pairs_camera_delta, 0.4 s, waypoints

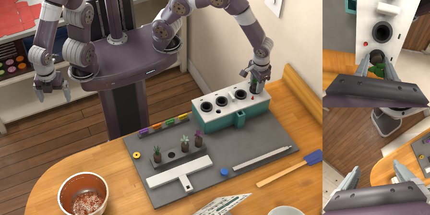R -408 -37 1686, 4 64 77, 100 0 -6, 94. L 401 -91 1847, 5 62 78, -39 -71 59, 39. Base. Camera 1519, -5 -63 -77

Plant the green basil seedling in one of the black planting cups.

R: position x=+0 y=+0 z=+0 rotation rx=-0.1 ry=+0.0 rz=+0.0 | L: position x=-1 y=+2 z=+1 rotation rx=-0.1 ry=+0.1 rz=-0.1 grip=-3 | base forward=+0 left=+0 turn_left=+0.0
